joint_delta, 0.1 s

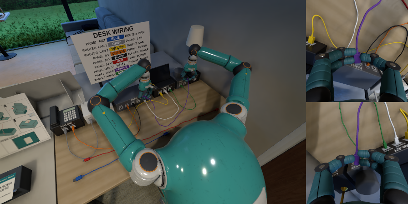R joints 111 87 -61 100 103 -101 -24, 515 -328 133, 1 1 -100, 43 90 2, 6, tips 0 -13 130, 12 9 131, -12 11 131. L joints 127 45 -69 91 102 -101 9, 504 27 138, 0 2 -100, -40 92 1, 8, tips 0 14 129, 12 -9 130, -12 -12 131. Torso joints 338. Base. Camera -68 287 754, 61 -33 -72, -49 -87 -1

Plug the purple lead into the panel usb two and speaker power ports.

R463531501507494533387494t500514492i500488492m500486491 L501455480476476523428492t500485491i500512493m500515492
